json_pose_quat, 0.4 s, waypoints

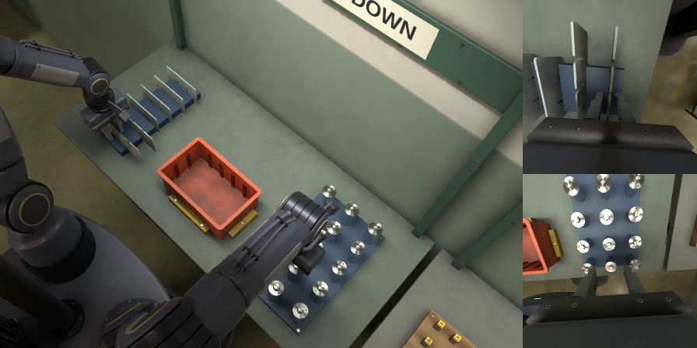R 378 -293 181, 0 0 -100, 0 -100 0, 50. L 358 318 48, 0 0 -100, -100 0 0, 26. Base. Camera 79 -458 1138, 37 32 -87, 69 -72 3
{"right": {"position": [0.378, -0.293, 0.181], "rotation": [0.001, -1.000, 0.000, -0.001], "gripper": 0.050}, "left": {"position": [0.358, 0.318, 0.048], "rotation": [0.000, 0.706, -0.709, 0.001], "gripper": 0.026}, "base": [0.000, 0.000, 0.000]}

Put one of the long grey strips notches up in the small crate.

{"left": {"rotation": [-0.001, 0.706, -0.709, 0.001], "gripper": 0.000}}
